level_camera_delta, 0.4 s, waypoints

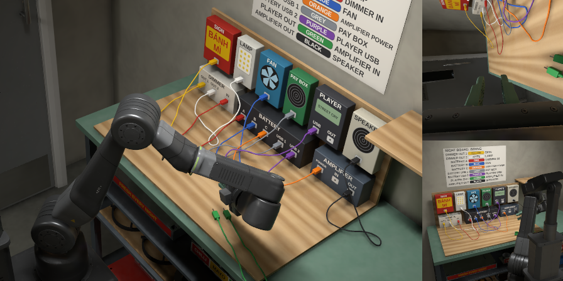R 118 1185 1309, -38 32 87, 23 94 -25, 28. Base. Camera 1357, 5 63 78, 100 -7 0

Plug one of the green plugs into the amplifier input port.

R490534493471451458500 B500500500
